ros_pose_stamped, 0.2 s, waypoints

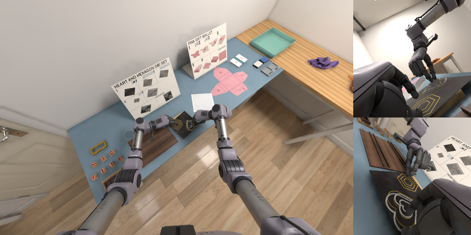R 531 -164 32, 2 15 -99, 24 96 15, 9, tips 15 30 124, 22 64 125, 5 43 74, -11 40 66, -27 37 60. L 525 5 37, 16 -66 -74, -29 68 -67, 7, tips 15 -32 124, 22 -63 126, 5 -43 74, -11 -40 66, -27 -37 59. Base. Head -3 66. Camera 220 -3 831, 41 -2 -91, -5 -100 0
right_pose: {position: {x: 0.5309, y: -0.1638, z: 0.0319}, orientation: {x: -0.124, y: -0.989, z: -0.078, w: 0.001}}
right_gripper: {position: 0.0090}
right_thumb: {thumb_x: 0.0155, thumb_y: 0.0295, thumb_z: 0.1239}
right_index: {index_x: 0.0219, index_y: 0.0636, index_z: 0.1255}
right_middle: {middle_x: 0.0050, middle_y: 0.0434, middle_z: 0.0741}
right_ring: {ring_x: -0.0113, ring_y: 0.0401, ring_z: 0.0661}
right_little: {little_x: -0.0270, little_y: 0.0374, little_z: 0.0596}
left_pose: {position: {x: 0.5251, y: 0.0050, z: 0.0375}, orientation: {x: -0.165, y: 0.917, z: -0.362, w: 0.024}}
left_gripper: {position: 0.0069}
left_thumb: {thumb_x: 0.0153, thumb_y: -0.0315, thumb_z: 0.1239}
left_index: {index_x: 0.0219, index_y: -0.0634, index_z: 0.1258}
left_middle: {middle_x: 0.0050, middle_y: -0.0435, middle_z: 0.0742}
left_ring: {ring_x: -0.0113, ring_y: -0.0399, ring_z: 0.0662}
left_little: {little_x: -0.0270, little_y: -0.0372, little_z: 0.0593}
base: {forward: 0.0000, left: 0.0000, turn_left: 0.000}
head: {pan: -0.052, tilt: 1.150}

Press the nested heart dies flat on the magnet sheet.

right_pose: {position: {x: 0.5301, y: -0.1597, z: 0.0299}, orientation: {x: -0.123, y: -0.989, z: -0.080, w: 0.002}}
right_gripper: {position: 0.0093}
right_thumb: {thumb_x: 0.0145, thumb_y: 0.0293, thumb_z: 0.1245}
right_index: {index_x: 0.0216, index_y: 0.0639, index_z: 0.1255}
right_middle: {middle_x: 0.0050, middle_y: 0.0435, middle_z: 0.0742}
right_ring: {ring_x: -0.0113, ring_y: 0.0395, ring_z: 0.0658}
right_little: {little_x: -0.0270, little_y: 0.0374, little_z: 0.0597}
left_pose: {position: {x: 0.5244, y: 0.0050, z: 0.0367}, orientation: {x: -0.165, y: 0.917, z: -0.362, w: 0.024}}
left_gripper: {position: 0.0108}
left_thumb: {thumb_x: 0.0152, thumb_y: -0.0275, thumb_z: 0.1248}
left_index: {index_x: 0.0217, index_y: -0.0635, index_z: 0.1258}
left_middle: {middle_x: 0.0050, middle_y: -0.0431, middle_z: 0.0742}
left_ring: {ring_x: -0.0115, ring_y: -0.0399, ring_z: 0.0662}
left_little: {little_x: -0.0266, little_y: -0.0378, little_z: 0.0586}
base: {forward: 0.0000, left: -0.0002, turn_left: 0.000}
head: {pan: -0.054, tilt: 1.150}
